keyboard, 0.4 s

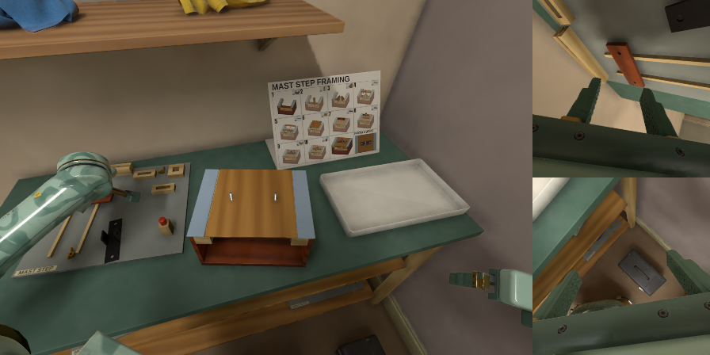R 412 447 145, 14 91 40, 94 1 -34, 110. L -438 445 384, -55 70 45, -40 26 -88, 51. Base. Head 20 46. Camera 550, 0 72 69, 100 0 0

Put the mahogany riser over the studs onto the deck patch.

L> a58 f35 w27 k14 q18 l29
